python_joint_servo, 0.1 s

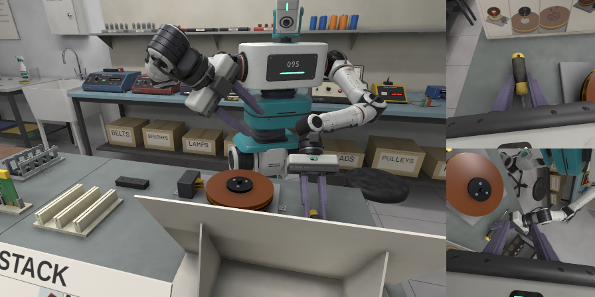R joints 93 53 -75 60 133 -107 -1, 493 -277 272, -19 72 -67, -30 61 73, 52. L joints 67 -3 -84 74 -152 69 64, 596 -129 30, 64 -20 -74, -30 -95 -1, 30. Torso joints 386. Base. Camera 1046 -474 463, -89 20 -41, 22 97 -1
right.servo_j([1.622, 0.921, -1.305, 1.055, 2.315, -1.860, -0.009])
right.gripper.move(0.052)
left.servo_j([1.165, -0.045, -1.461, 1.284, -2.644, 1.206, 1.120])
left.gripper.move(0.030)
torso.move(0.386)
base.move(0.000, 0.000, 0.000)

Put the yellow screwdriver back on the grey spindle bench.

left.servo_j([1.165, -0.043, -1.460, 1.287, -2.643, 1.205, 1.118])
left.gripper.move(0.000)
